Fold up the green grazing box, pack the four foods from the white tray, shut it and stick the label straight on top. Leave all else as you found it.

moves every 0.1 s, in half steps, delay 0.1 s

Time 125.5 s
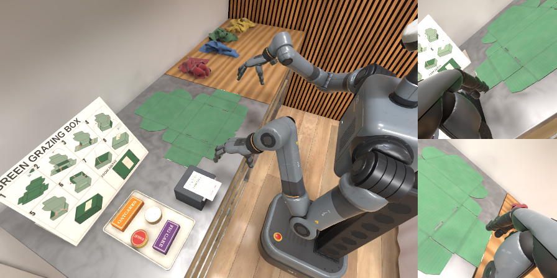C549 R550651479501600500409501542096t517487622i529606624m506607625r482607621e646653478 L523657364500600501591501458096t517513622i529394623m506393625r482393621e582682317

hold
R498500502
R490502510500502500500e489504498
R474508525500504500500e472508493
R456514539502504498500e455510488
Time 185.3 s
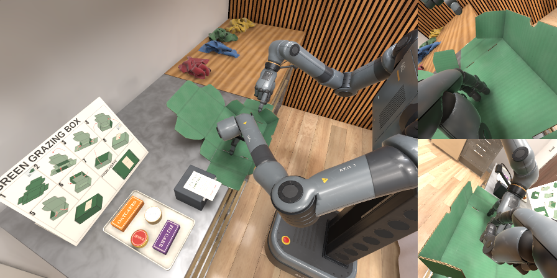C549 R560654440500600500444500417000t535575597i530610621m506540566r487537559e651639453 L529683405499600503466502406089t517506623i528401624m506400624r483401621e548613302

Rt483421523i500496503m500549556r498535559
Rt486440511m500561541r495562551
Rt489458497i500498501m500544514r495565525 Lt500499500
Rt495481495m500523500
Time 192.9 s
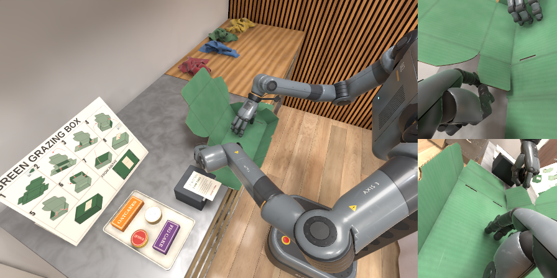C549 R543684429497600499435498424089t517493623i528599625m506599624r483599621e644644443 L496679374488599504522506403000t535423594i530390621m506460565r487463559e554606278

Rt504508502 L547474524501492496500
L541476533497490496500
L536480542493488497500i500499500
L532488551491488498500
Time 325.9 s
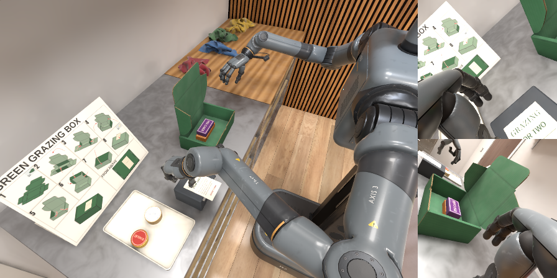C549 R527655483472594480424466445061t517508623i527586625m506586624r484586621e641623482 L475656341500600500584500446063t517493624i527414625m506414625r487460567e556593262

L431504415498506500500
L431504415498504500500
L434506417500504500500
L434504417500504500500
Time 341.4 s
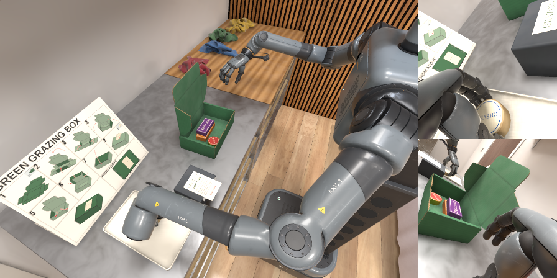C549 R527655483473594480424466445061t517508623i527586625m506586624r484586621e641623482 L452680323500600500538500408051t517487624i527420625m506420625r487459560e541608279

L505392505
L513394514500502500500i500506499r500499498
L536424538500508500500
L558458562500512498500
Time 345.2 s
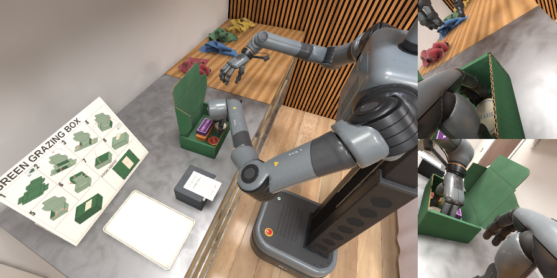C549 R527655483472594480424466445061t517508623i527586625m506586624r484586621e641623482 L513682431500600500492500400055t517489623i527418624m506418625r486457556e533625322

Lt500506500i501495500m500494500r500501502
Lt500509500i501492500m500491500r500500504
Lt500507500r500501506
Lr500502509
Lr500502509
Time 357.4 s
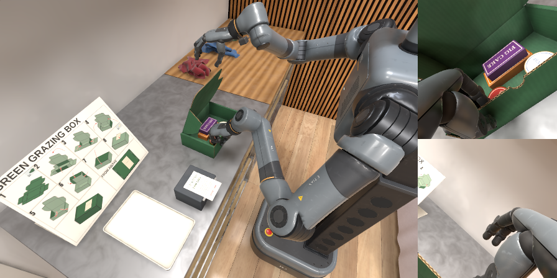C549 R492602441473596509409472531061t517508623i527585625m506586624r484587621e591610472 L511675400500600500589500454000t517460623i524447624m506447624r486458556e551635300

R437492510
R479496506500504502500
hold
R500500500
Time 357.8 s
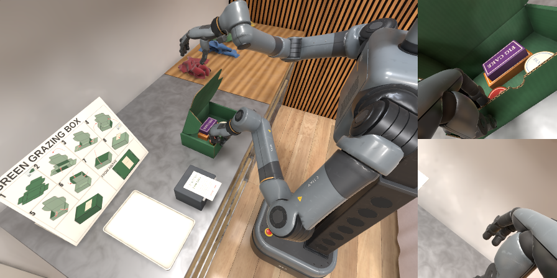C549 R484601442473596511412471537061t517508623i527585625m506586624r484587621e586607468 L511675400500600500589500454000t517460623i524447624m506447624r486458556e551635300

R504502497500500502500
R541510488504502509500 L498506498
R581520477507502517500 L500510498
R601524473508502521500e572552527 L500514498
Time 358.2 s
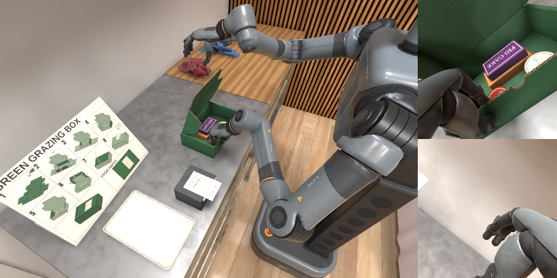C549 R489602440469594513414466537061t517508623i527585625m506586624r484587621e589609469 L511675400500600500589500454000t517460623i524447624m506447624r486458556e551635300

R597526474508502521500 L500518498
R559546487510500519500
R514562501509500515500 Lt507470485i499512495
R471552520
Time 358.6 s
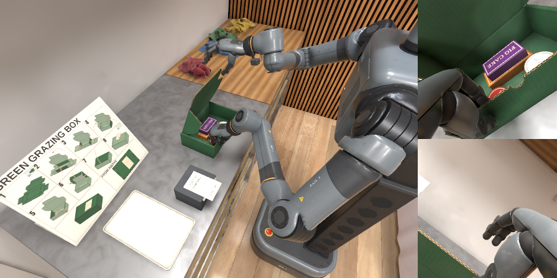C549 R505611437454586520421450535061t517508623i527585625m506586624r484587621e607621475 L511675400499600500589501454000t517460623i524447624m506447624r486458556e551635300

R445528531e494492503
R428504540497500494500e470476502
R423490543494500491500e457468498
R421488543494500489500
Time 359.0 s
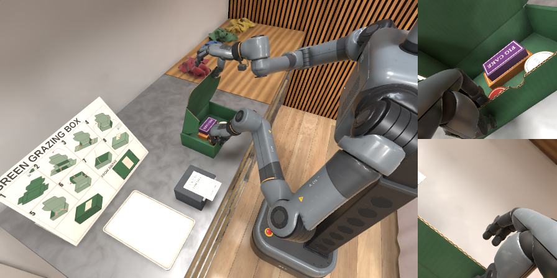C549 R492613444456588519420452535061t517508623i527585625m506586624r484587621e602618474 L511675400499600500589501454000t517460623i524447624m506447624r486458556e551635299

R419494544494500487500
R419502544494500487500
R419508544494498489500
R421516543496498489500
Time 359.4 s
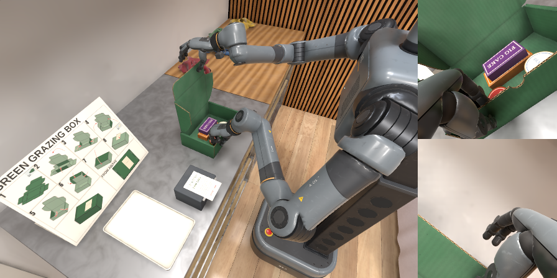C549 R476614453465592515415462537062t517507623i527585625m506586624r484587621e591611471 L511675400499600500589501454000t517460623i524447624m506447624r486458556e551635300

R422522541496500489500
R424530539494500489500
R430534537494500489500
R456524524
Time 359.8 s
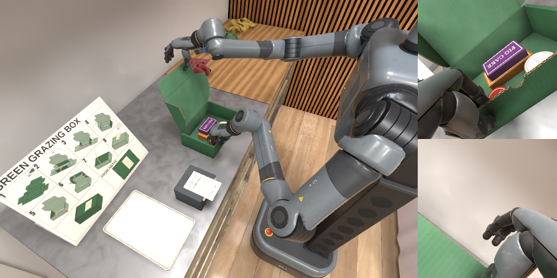C549 R463619460472595512413470538063t517506623i527585625m506586624r484587621e583605466 L511675400499600500589501454000t517460623i524447624m506447624r486458556e551635300

R489506506e494490501
R536484487501494504500
R575468476503488508500t501502500
R597464484504482509500
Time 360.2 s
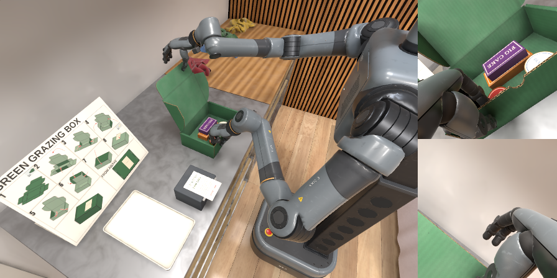C549 R465618460472595511411470536062t517507623i527585625m506586624r484587621e582603466 L511675400499600500589501454000t517460623i524447624m506447624r486458556e551635300

R598468500503478508500
R589480528500470502500
R579490551500464500500e598492565
R574500561500460498500t499500500
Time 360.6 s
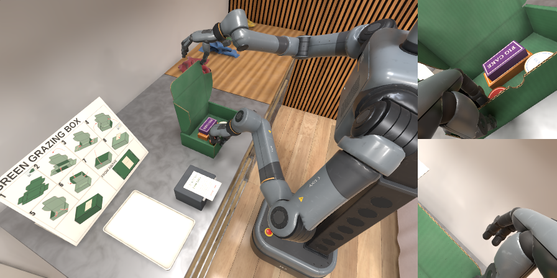C549 R487611463465594506408465515061t517508623i527585625m506586624r484587621e606609483 L511675400499600500589501454000t517460623i524447624m506447624r486458556e551635300

R574508560500460498500
R571532552500460500500
R569556544500460500500
R566574541498462500500
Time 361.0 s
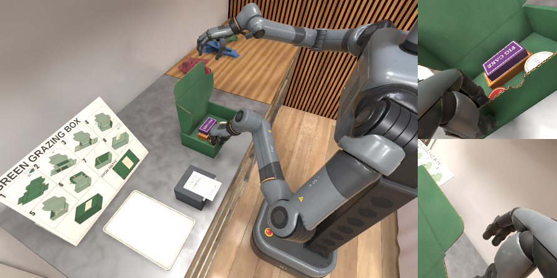C549 R501616473465593497407464491061t517508623i527585625m506586624r484587621e622606490 L511675400499600500589501454000t517460623i524447624m506447624r486458556e551635299

R566582539498462500500
R566588539500462500500
R566586537500462500500
R566586537498462500500
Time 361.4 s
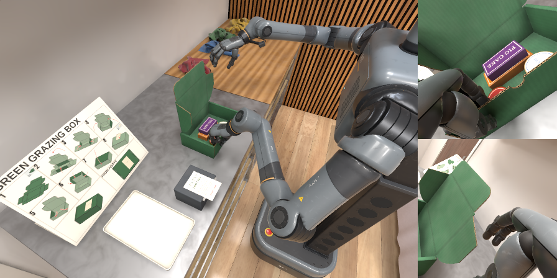C549 R516633481466593487413464466061t516508623i527585625m506586624r484587621e639604493 L511675400499600500589501454000t517460623i524447624m506447624r486458556e551635299

R561580535498464500500
R539550521498476500500
R512520508
Lt508470484
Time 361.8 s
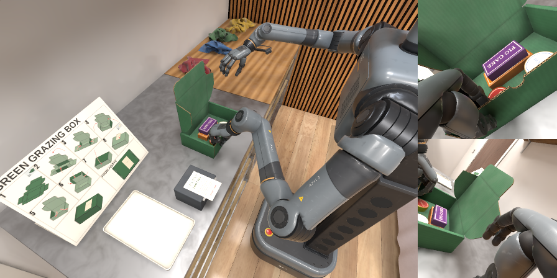C549 R527645486468592480423462449061t516508623i527585625m506586624r484587621e645608491 L511675400499600500589501454000t517460623i524447624m506447624r486458556e551635299

hold
hold
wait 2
R496500503
hold
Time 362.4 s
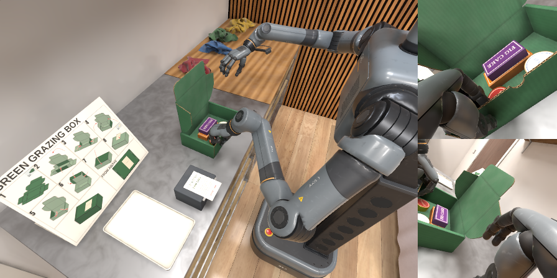C549 R527646486468593479423462449061t516508623i527585625m506586624r484587621e644609491 L511675400499600500589501454000t517460623i524447624m506447624r486458556e551635299

R496502501
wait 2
Rt505502501i500504499m500501500
Rt529516500i502519497m500511501r500504500
Rt551541488i503534490m500528501r499516499
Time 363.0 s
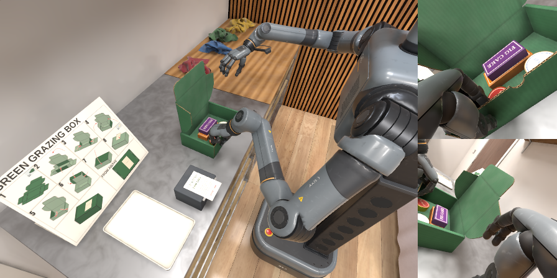C549 R526646486468593479423462449062t520509624i527588625m506587624r484587621e644609491 L511675400499600500589501454000t517460623i524447624m506447624r486458556e551635299

Rt551563470i505543481m500549490r497535493
Rt522573456i504536478m500549481r495548480
Rt492559461i503523482m500536478r496539479
Rt483534478r498521484
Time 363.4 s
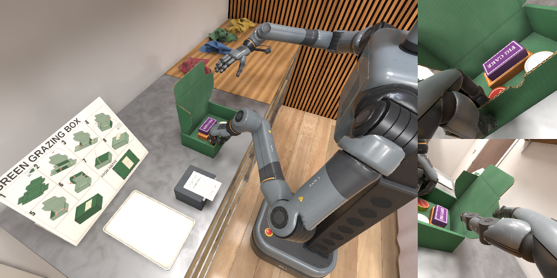C549 R526646486468593479423462449042t577579589i532635605m506640613r480630610e644609491 L511675400499600500589501454000t517460623i524447624m506447624r486458556e551635299

Rt489511494i500502497m500505495
Rt495497506i499493507m500476516r501492507
Rt491489513i498482516m500421517r505447521
Rt482484516i497476518m500395479r509404498
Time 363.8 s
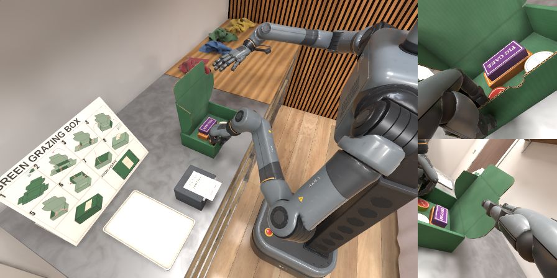C549 R526646486468593479423462449023t563597580i533637603m506636615r479637604e644609491 L511675400499600500589501454000t517460623i524447624m506447624r486458556e551635299

Rt474484512i498482512m500420443r507409456
Rt480489505i499492504r503449442
Rt491491501i500496502r500488462
Ri500497502m500500493
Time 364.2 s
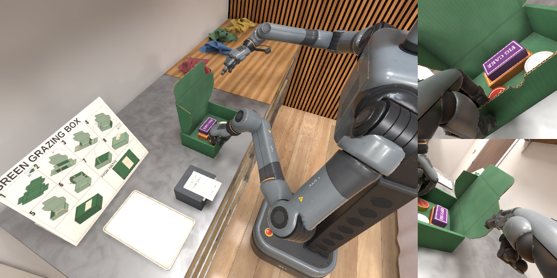C549 R526646486468593479423462449000t539587598i530617617m506540568r487537568e644609491 L511675400499600500589501454000t517460623i524447624m506447624r486458556e551635299

Rt498492496i499494503r500501494
R489524508498498502500t497492498
R473562519495494507500t498496500
R456590526494490509500t499497499
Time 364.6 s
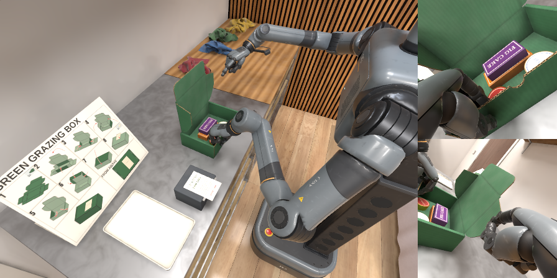C549 R524651488467591477425460448000t536579595i530611620m506540565r487538559e641613489 L511675400499600500589501454000t517460623i524447624m506447624r486458556e551635300

R446592528493488507500
R440574515495486505500
R435542498498484502500
R441518478500484500500
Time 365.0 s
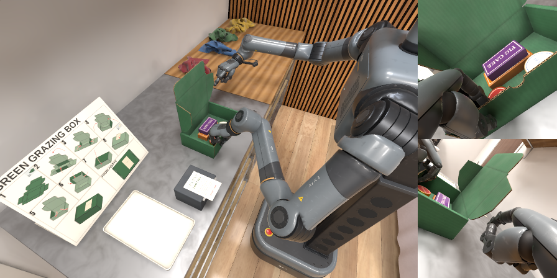C549 R514665490465589470432454443000t535577594i530610621m506540565r487538559e625619484 L511675400499600500589501454000t517460623i524447624m506447624r486458556e551635299

R459506463502484500500
R488502459502490500500
R519500468502500500500
R536502475502510498500
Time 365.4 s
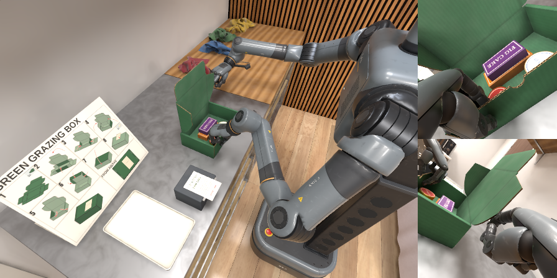C549 R508666483467589468438454437000t535577594i530610621m506540565r487538559e613618480 L511675400499600500589501454000t517460623i524447624m506447624r486458556e551635299

R540500474502514498500
R537500471500516500500e579506510
R534498465500516500500
R529496460502516498500
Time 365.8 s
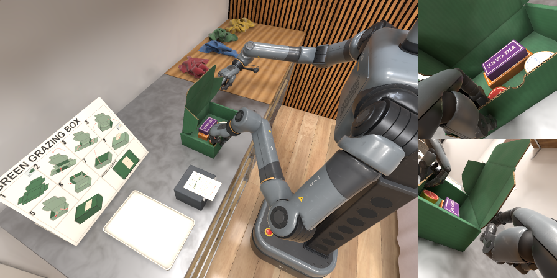C549 R516666477465590473430456444000t535577594i529609621m506540565r487538559e630621483 L511675400499600500589501454000t517460623i524447624m506447624r486458556e551635299

R523490457503516493500
R514486455504516489500
R510482453508516486500
R504482455508522486500i500503499
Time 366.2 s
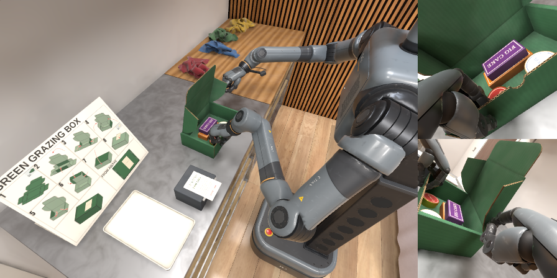C549 R522664469468593480421462452000t535577594i529608621m506540565r487538559e641619485 L511675400499600500589501454000t517460623i524447624m506447624r486458556e551635299

R496484456506528489500
R490486457504532489500i500504498
R488486459504534489500
R485490464502536491500i501504498
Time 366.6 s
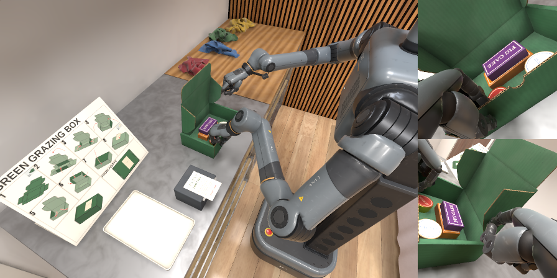C549 R522660459474596491408473472000t535577594i529608621m506540565r487538559e644621483 L511675400499600500589501454000t517460623i524447624m506447624r486458556e551635299

R480492467501538496500
R476498470502538498500
R472500471502538498500
R471502473502538500500 Lt506470485i499513494
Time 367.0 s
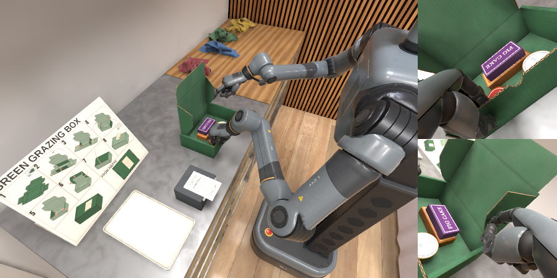C549 R518659453475597498403475495000t535577594i530610620m506540565r487538559e641631475 L511675400499600500589501454000t518460622i524447624m506447624r486458556e551635300

R469502473500538500500
R467504478500538500500
R464504480502538498500
R459502487502532498500i500502500e444514464
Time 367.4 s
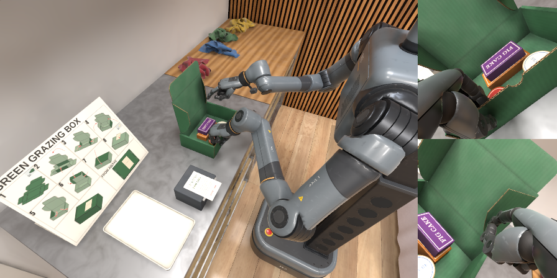C549 R513659448476597505406475521000t535577594i530610620m506540565r487538559e633640463 L511675400499600500589501454000t517460622i524447624m506447624r486458556e551635300

R453502499500520500500
R460502505500510500500
R479502506
R503502506502494500500
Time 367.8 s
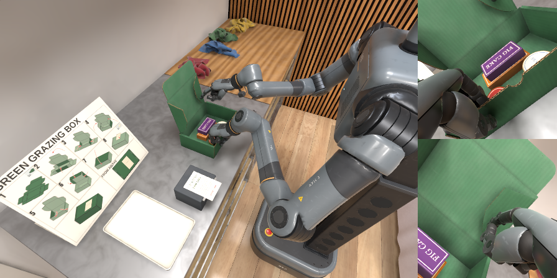C549 R505659447477597508409476534000t535577594i529609621m506540565r487538559e623642457 L511675400499600500589501454000t517460622i524447624m506447624r486458556e551635300

R528502511502478500500i500503498
R544502516500466500500i500504498
R548502520500460500500i500502499
R542504521500460500500
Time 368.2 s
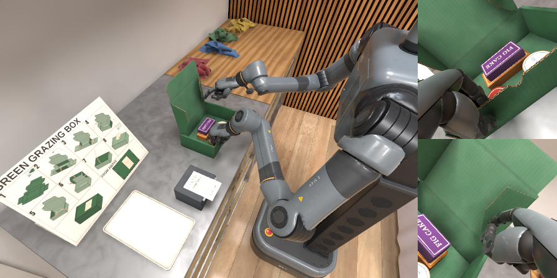C549 R512659449475597504405475517000t535577594i530612620m506540565r487538559e630640462 L511675400499600500589501454000t517460622i524447624m506447624r486458556e551635300

R531506525500462502500
R522508531498460502500
R515508536498460502500i500499500
R511506539499462504500i500498501
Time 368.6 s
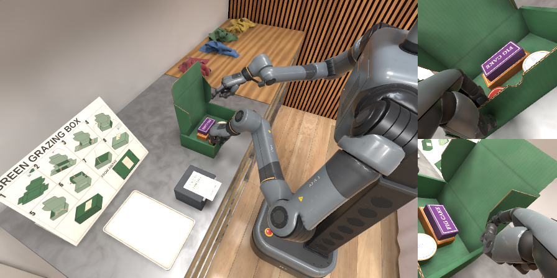C549 R518660455473596497404473489000t535577594i530612620m506540565r487538559e641632474 L511675400499600500589501454000t517460622i524447624m506447624r486458556e551635300

R511508539497462507500
R515510538497462507500
R524516542496462509500e510428543
R531498537495472507500e520456523
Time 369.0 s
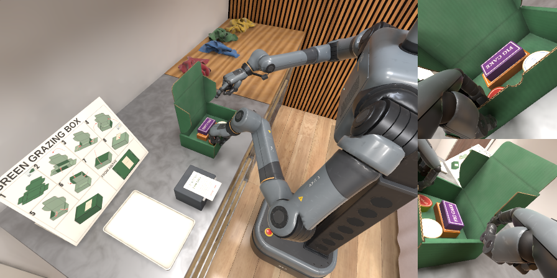C549 R523662464470594486414467460000t535577594i530610621m506540565r487538559e645613488 L511675400499600500589501454000t517460622i524447624m506447624r486458556e551635300

R537466526498488502500e533468512
R536434508502504491500
R525410493507518482500
R514420489507520482500
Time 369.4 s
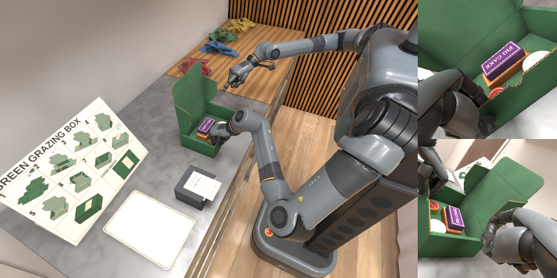C549 R530652467472595487414469459000t535577594i530610621m506540565r487538559e650607491 L511675400499600500589501454000t517460622i524447624m506447624r486458556e551635300

R505460493504512491500
hold
hold
hold
